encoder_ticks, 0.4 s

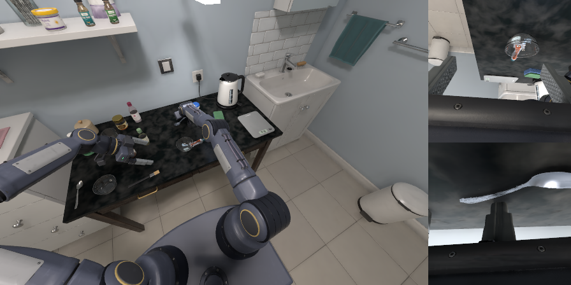R joints -1 85 -1 22 -16 32 -6, 844 -147 21, 66 11 -74, -17 98 -1, 0. L joints 31 41 45 94 -8 51 -79, 502 87 168, 2 -67 -74, 100 3 1, 110. Torso joints 458. Camera 43 -31 705, 56 -26 -79, -43 -90 0
2040,3020,2041,2299,1861,2410,1980,0,2401,2519,2561,3116,1963,2626,1144,110,458

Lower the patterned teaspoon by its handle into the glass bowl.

2054,3001,2060,2304,1869,2497,1924,1,2401,2519,2561,3116,1963,2626,1144,110,458
